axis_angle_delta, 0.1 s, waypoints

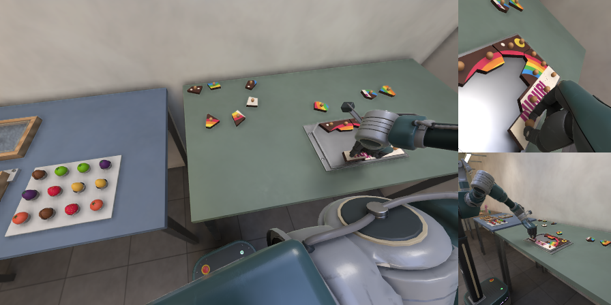R 244 -560 51, 1 0 -100, -2 -100 0, 3, tips 15 33 124, 16 57 125, 7 44 65, -10 42 58, -21 41 52. Base. Head -22 58. Camera 114 -32 571, 49 -19 -85, -38 -93 0

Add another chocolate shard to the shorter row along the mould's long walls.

position: -0.1 -0.2 -0.6; rotation: -0.99 -0.16 -0.03 1.3; gripper: 0.0; thumb: 0.1 0.7 -0.2; index: 0.1 -0.6 -0.2; middle: 0.0 0.0 0.0; ring: 0.0 -0.1 0.1; little: 0.0 0.0 0.0
base: 0.0 0.0 0.0
